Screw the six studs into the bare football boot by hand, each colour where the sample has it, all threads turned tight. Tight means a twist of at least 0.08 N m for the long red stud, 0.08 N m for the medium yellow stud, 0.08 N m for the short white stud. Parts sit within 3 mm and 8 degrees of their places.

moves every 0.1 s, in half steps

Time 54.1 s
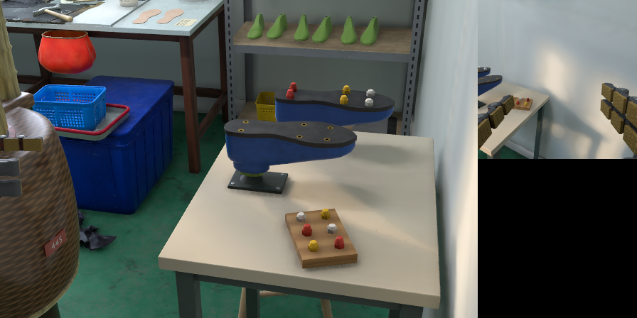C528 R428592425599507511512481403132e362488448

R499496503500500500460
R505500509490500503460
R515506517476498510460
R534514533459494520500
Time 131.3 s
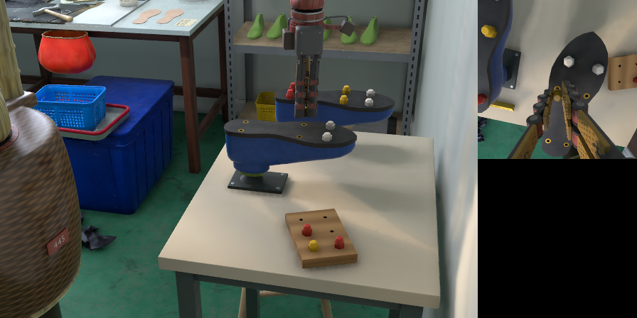C528 R529629544500600500505500400016e445500522

R497522499
R497514499
R496508498
R497502499
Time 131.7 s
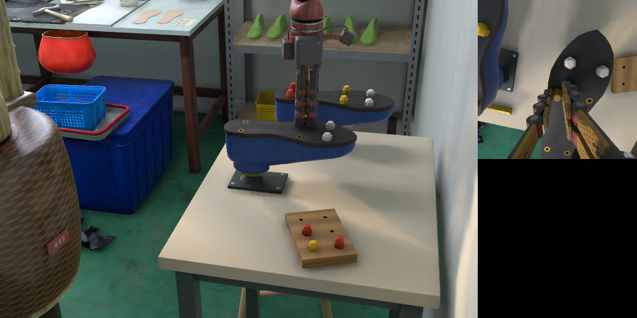C528 R529632544500600500505500400016e446501522

hold
hold
R499502498500546500500
R498502497500592500500
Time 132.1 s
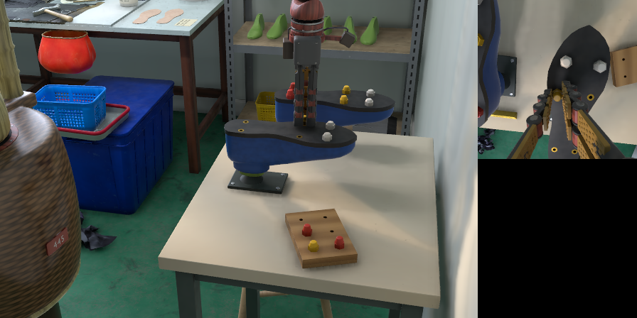C528 R529632544500600500483500401016e446502522

R496502498499614498500
R496500498499616498500
R496500498500616500500
R496500498500616500500
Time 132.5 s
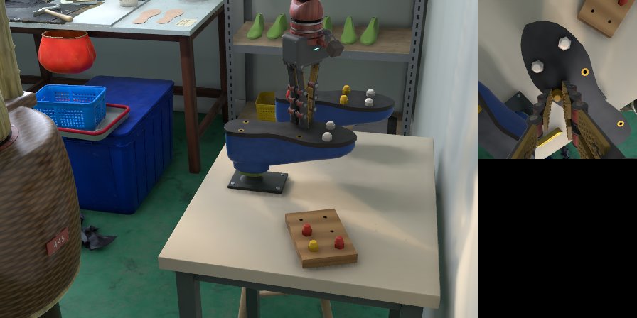C528 R529632544500600500416500446016e446502522

R496500498500616500500
R496500498500616500500
R496500498500616500500
R496500498500616500500
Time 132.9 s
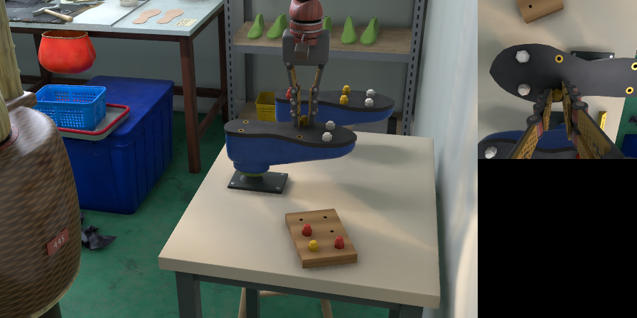C528 R529633544500600500403500526016e446502522

R497500499500618500500
R497500499500618500500
R496500500500616500500
R496500500500616500500
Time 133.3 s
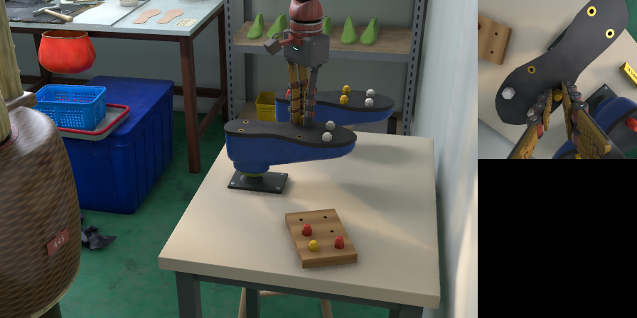C528 R529633544500600500455500589016e446502522

R497500499500616500500
R497498499500616500500
R497498499499616498500
R497498499499616498500
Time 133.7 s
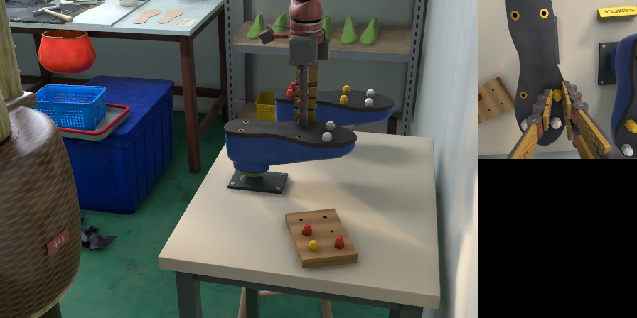C528 R529633544500600500537500593016e446502522

R497498499500616500500
R497498499500616500500
R497498499499614498500
R497498499499614498500
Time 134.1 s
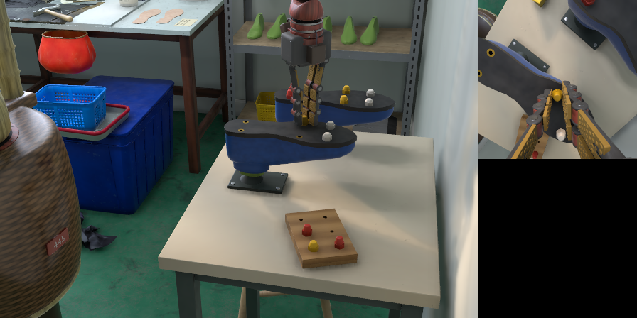C528 R529633544500600500594500535016e446502522

R497498499502616499500
R497498499502616499500
R497498499500614500500
R497498499500614500500
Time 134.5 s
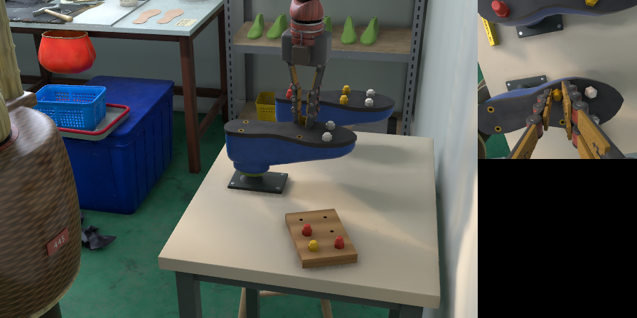C528 R529633544500600500589500454016e446502522

R497496499499616498500
R497496499499608498500
R497496499500568500500
R497496499500526500500
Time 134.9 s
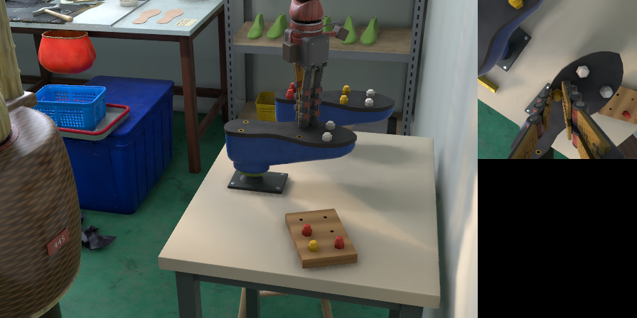C528 R529633544500600500546500411016e446502522

hold
hold
R497496499500500500510
R497496499500500500509
hold
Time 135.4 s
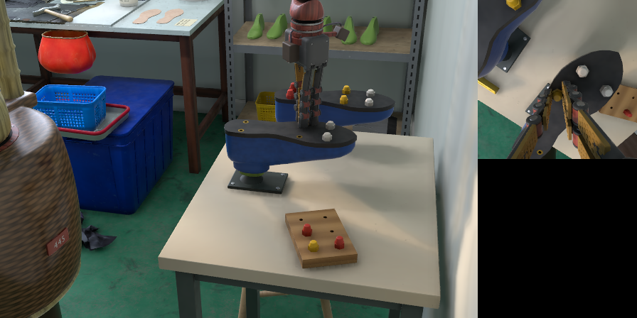C528 R529633544500600500545500411019e446502522

hold
hold
R496496498
R496496498500492500500
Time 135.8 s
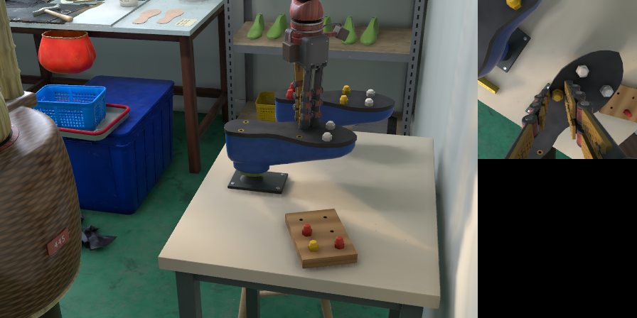C528 R529633544500600500545500411025e446502522

R497496499500454500500
R497496499500412500500
R496498500500390500500
R495498499500386500500
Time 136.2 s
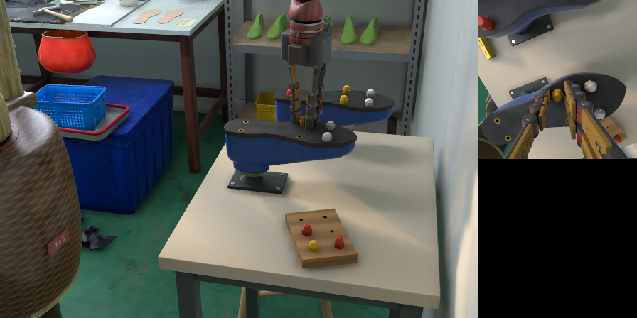C528 R529633544500600500589500455025e446502522

R496496498500384500500
R497494499502384499500
R497496499500384500500
R496496498500386500500
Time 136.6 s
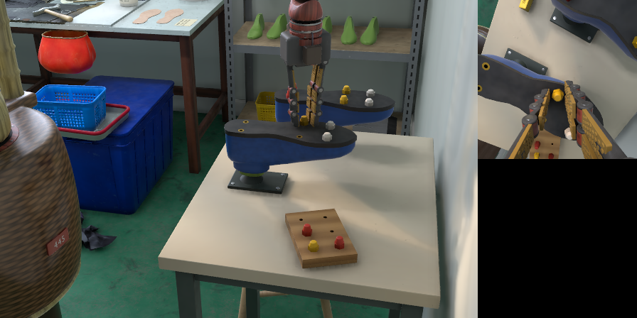C528 R529633544500600500593500537025e445502522

R497496499500386500500
R497496499500386500500
R497496499500384500500
R496496498500384500500
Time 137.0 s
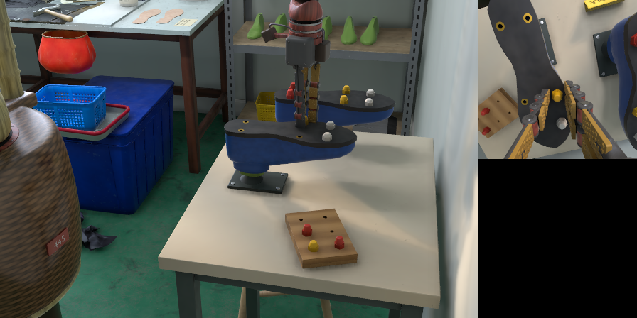C528 R529633544500600500535500594025e445502522

R498496497500386500500
R499498498500386500500
R497498499500386500500
R497496499500384500500
